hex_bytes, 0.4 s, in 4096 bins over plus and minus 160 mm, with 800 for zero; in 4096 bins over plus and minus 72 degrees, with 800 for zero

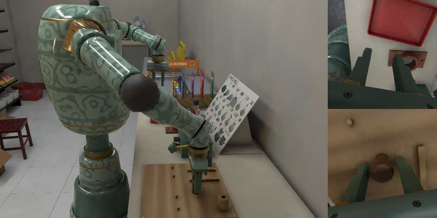R 111 572 812, 0 100 0, -4 0 100, 44. L -29 388 1458, 0 100 0, 99 0 -12, 34. Base. Camera 1431, 0 34 94, 100 0 0

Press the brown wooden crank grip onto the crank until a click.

806804812800800800F70800800800800800800B13800800800
